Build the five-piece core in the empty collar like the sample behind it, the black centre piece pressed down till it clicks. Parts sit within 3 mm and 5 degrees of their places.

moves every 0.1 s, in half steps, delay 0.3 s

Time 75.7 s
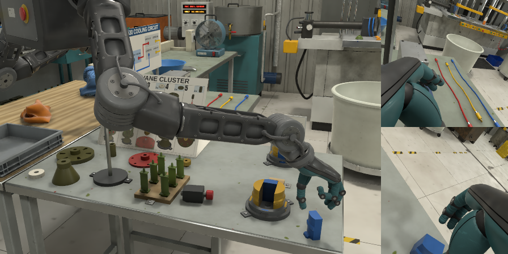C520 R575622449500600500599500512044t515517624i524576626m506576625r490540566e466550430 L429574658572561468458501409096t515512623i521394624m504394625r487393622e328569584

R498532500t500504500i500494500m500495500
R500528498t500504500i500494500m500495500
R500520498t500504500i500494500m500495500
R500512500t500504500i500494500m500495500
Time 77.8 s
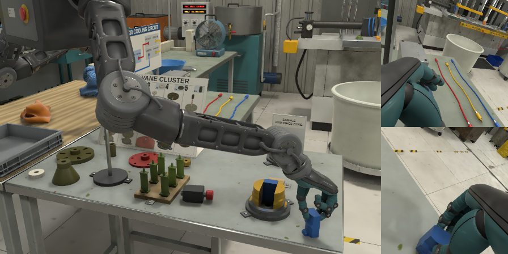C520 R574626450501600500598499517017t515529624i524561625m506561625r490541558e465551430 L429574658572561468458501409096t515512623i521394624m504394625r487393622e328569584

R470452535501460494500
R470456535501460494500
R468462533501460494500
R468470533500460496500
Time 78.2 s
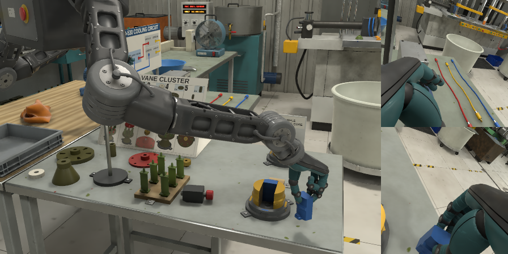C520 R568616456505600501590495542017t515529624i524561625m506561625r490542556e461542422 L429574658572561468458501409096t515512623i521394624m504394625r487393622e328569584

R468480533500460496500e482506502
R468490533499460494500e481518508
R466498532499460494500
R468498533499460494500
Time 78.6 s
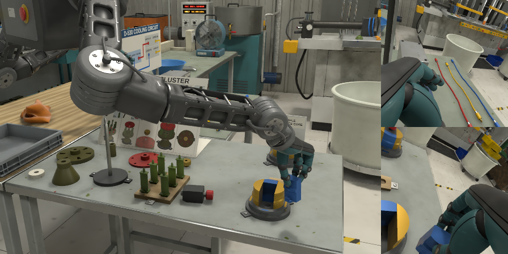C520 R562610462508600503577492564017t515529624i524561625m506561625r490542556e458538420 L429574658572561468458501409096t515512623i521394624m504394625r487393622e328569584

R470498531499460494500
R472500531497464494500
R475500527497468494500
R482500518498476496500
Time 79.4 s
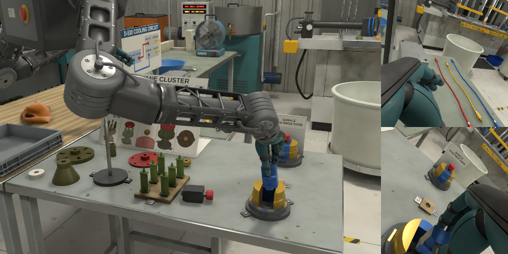C520 R550609474515599506536489592017t515529624i524561625m506561625r490542556e456541420 L429574658572561468458501409096t515512623i521394624m504394625r487393622e328569584

hold
R500500500
R500504500500502500500
R502508500502504500500
R502510502502504500500
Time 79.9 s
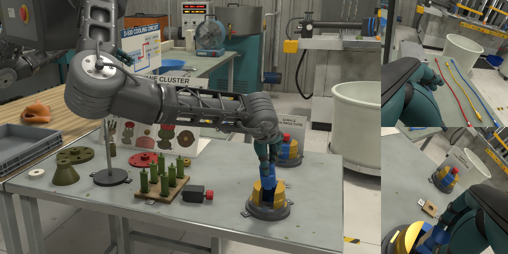C520 R550609475515599506535489593017t515529624i524561625m506561625r490542556e456541420 L429574658572561468458501409096t515512623i521394624m504394625r487393622e328569584

R502510502502504500500
R500508502500504500500
R498508502
R498508502502502502500
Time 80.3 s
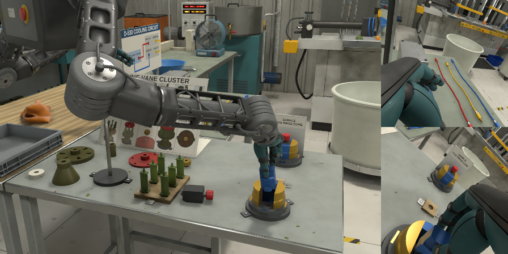C520 R550611475515599507537488592017t515529624i524561625m506561625r490542556e456542421 L429574658572561468458501409096t515512623i521394624m504394625r487393622e328569584

R500508500503500506500
R502506498503500508500
R506506499503498510500
R506508499505498511500
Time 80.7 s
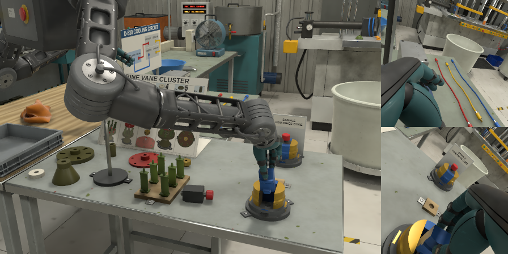C520 R550613475512599508539488591017t515529624i524561626m506561625r490542556e456543422 L429574658572561468458501409096t515512623i521394624m504394625r487393622e328569584

R506510497505498509500
R504510498503500506500
R502512498
R502512498i497485494m499489495r499501500
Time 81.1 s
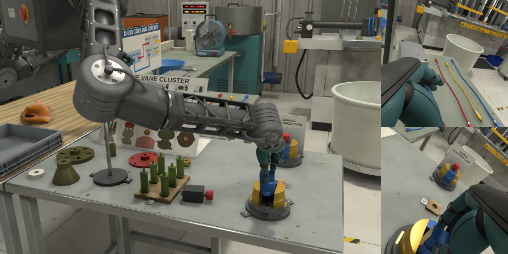C520 R551615475506599510539488591017t515529624i524561626m506561625r490542556e460543423 L429574658572561468458501409096t515512623i521394624m504394625r487393622e328569584

R502510500
R502510500500500502500
R502512498
R502512498
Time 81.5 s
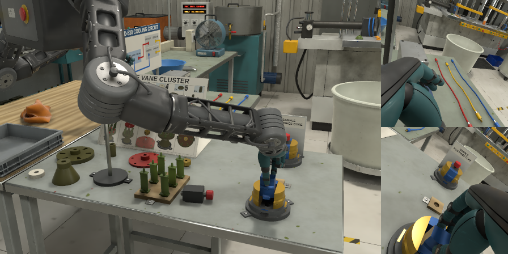C520 R551618475505599511539488591017t515529624i524561625m506561625r489543556e461544424 L429574658572561468458501409096t515512623i521394624m504394625r487393622e328569584

R500510500
R500510500
R500512498e506500501
R500512500
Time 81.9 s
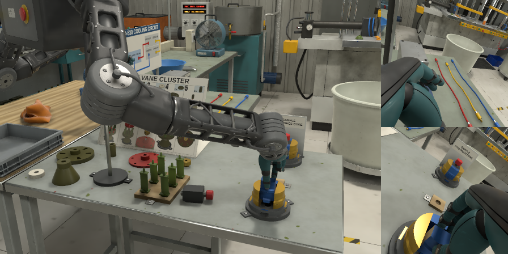C520 R551620475504599511539489591017t515529624i524561625m506561625r489543556e462545425 L429574658572561468458501409096t515512623i521394624m504394625r487393622e328569584

R500510500
R500510500
R500512500
R500512500500500502500
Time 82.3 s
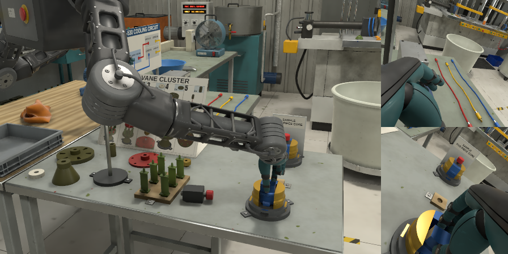C520 R551623475504599511539489591017t515529624i524561625m506561625r489543556e463546425 L429574658572561468458501409096t515512623i521394624m504394625r487393622e328569584

R500510500498500502500
R500508498496500502500
R500510496496500502500
R500510496492500503500
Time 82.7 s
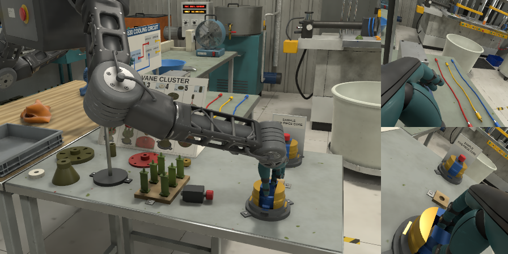C520 R551625475503599510539490591017t515529624i524561625m506561625r489543556e463547426 L429574658572561468458501409096t515512623i521394624m504394625r487393622e328569584

R500508496487500505500
R498502496485500506500
R498500496487500505500
R500500498492500503500
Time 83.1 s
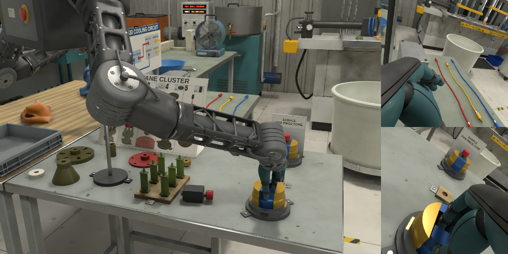C520 R551627474501600504539496592017t515529624i524561625m506561625r489543556e465545425 L429574659572561468458501409096t515512623i521394624m504394625r487393622e328569584

hold
hold
hold
hold
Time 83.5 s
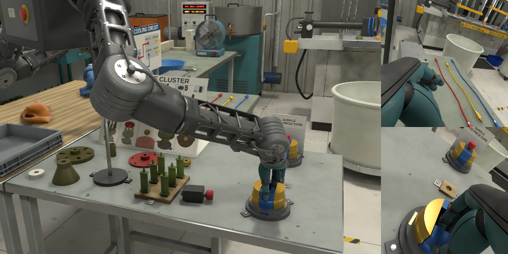C520 R551628473498600498539503592017t515529624i524560625m506561625r489543556e468543424 L429574659572561468458501409096t515512623i521394624m504394625r487393622e328569584

Rt501515496i499492498m500494498
R500498500t500501500i500499500m500499500
R500494500t500498500i500502500m500502500
R500490500t500497500i500504500m500504500
R500480500t500492499i500511499m500509499r500499502
R500474500t500482499i500520499m500519500r500499505
R498470502502498502500t500486500i500517500m500516500r501499505
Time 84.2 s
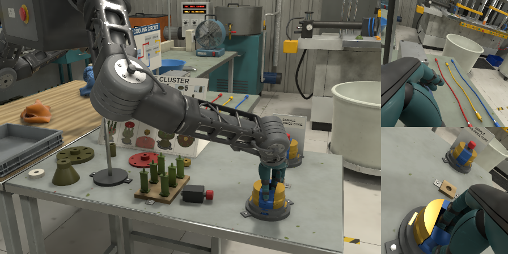C520 R551627473498600498539502592021t515526625i524562626m506563625r489543556e467543424 L429574658572561468458501409096t515512623i521394624m504394625r487393622e328569584

R491470505501498506500t500493500i500509500r501499506
R481476512502496514500r500499505
R472484517506494521500r500499504
R463494524509492527500e522490501
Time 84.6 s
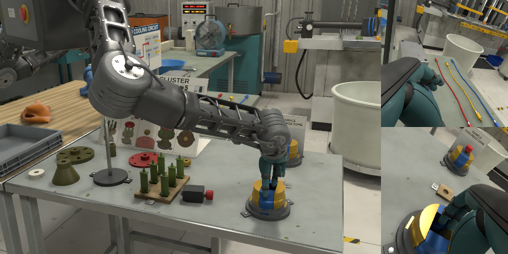C520 R551621473497600499539502592055t515511624i524582625m506581625r490542561e467540422 L429574658572561468458501409096t515512623i521394624m504394625r487393622e328569584

R457504527510490533500
R452510529510490537500
R450516529512490538500
R448520530514490538500
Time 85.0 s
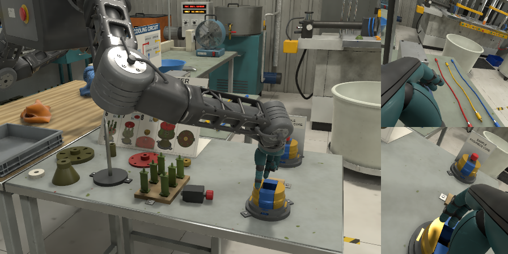C520 R543619477481598502534505594056t515511624i524582625m506582625r490540565e471538422 L429574658572561468458501409096t515512623i521394624m504394625r487393622e328569584

R448524530514490538500
R448526530514490536500
R450526529514492534500
R457524525513494530500
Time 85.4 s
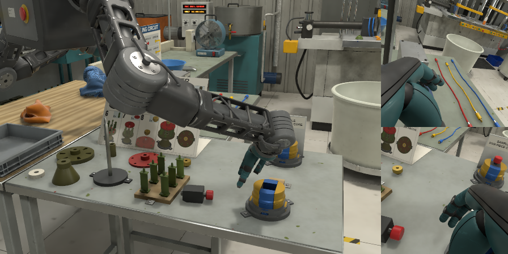C520 R532622483455589507525505597056t515511624i524582625m506582625r490540566e476542426 L429574658572561468458501409096t515512623i521394624m504394625r487393622e328569584

R465520520509494525500
R476514513506496517500
R485510508505498511500
hold
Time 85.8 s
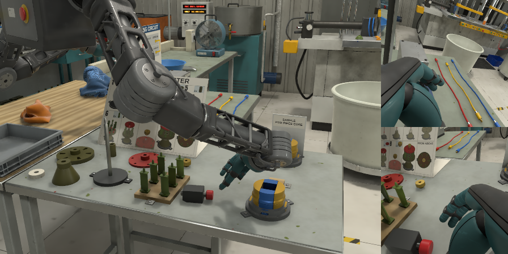C520 R521626489436576512519501598056t515511624i524582625m506582625r490540566e478548433 L429574658572561468458501409096t515512623i521394624m504394625r487393622e328569584

hold
R500500500
hold
R498502500t500506500i500495500m500495500
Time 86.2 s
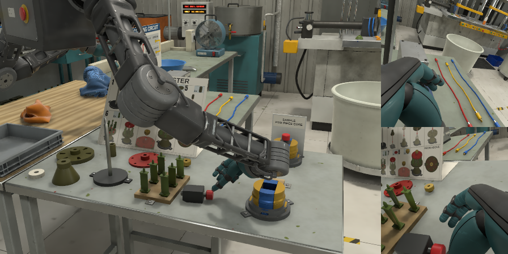C520 R518628491430571513517499598056t515511624i524582625m506582625r490540566e479550435 L429574658572561468458501409096t515512623i521394624m504394625r487393622e328569584

R498508500
R494518501i500495500
R490530503t500504500i500495500m500496500
R485538504500498500500t500504500i500495500m500496500
R486540502i500495500m500496500
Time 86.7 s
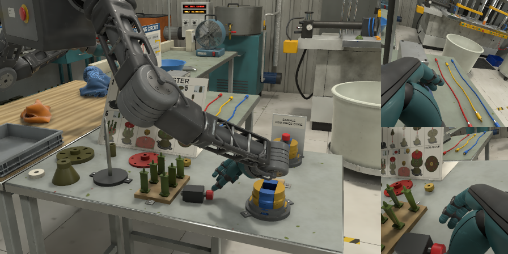C520 R518629490431571513517500598047t515516624i524578625m506578625r490540566e479551435 L429574658572561468458501409096t515512623i521394624m504394625r487393622e328569584

R488534503t500503500i500496500m500496500
R490524501t500503500i500495500m500496500
R494514501498500500500t500503500i500496500m500496500
R498506500t500503500i500495500m500496500
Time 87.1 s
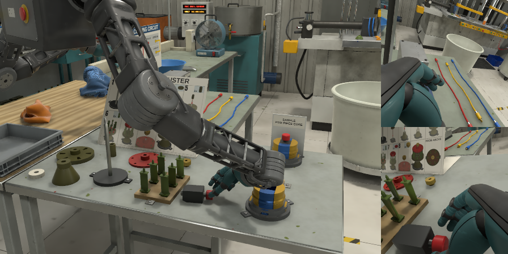C520 R515637491430571512516500599037t515520624i524572625m506574625r490540566e478554439 L429574659572561468458501409096t515512623i521394624m504394625r487393622e328569584

Rt500504500i500495500m500496500
Ri499500500m500496500
Rt500504500i500502500m500496500
Rt500499500i500502500m501496500
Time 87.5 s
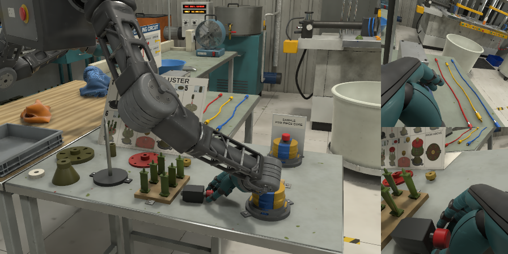C520 R514639491430571512516500599028t515524624i524566625m506568625r490540566e478555440 L429574659572561468458501409096t515512623i521394624m504394625r487393622e328569584

Rm501496500
Rt500507499i499496499m500498499
Rt501519495i499490498m499493497r500500498
R500498500500500496500r500500497
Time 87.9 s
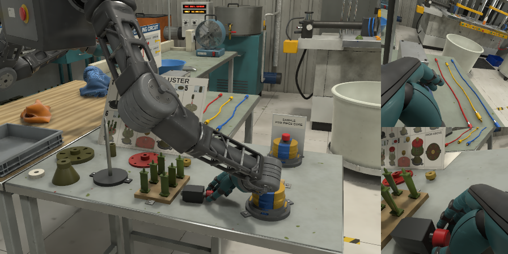C520 R514639491430571511516500599026t515525624i524568625m506564625r490540566e478555439 L429574658572561468458501409096t515512623i521394624m504394625r487393622e328569584

R498494500499502492500t502517495m500492496
R494490499498502486500t502520494i498490497m500490496r500500497
R492486499494502479500t503523493i498488496m500488495r500500497e473472459
R488480499493504471500t503523492
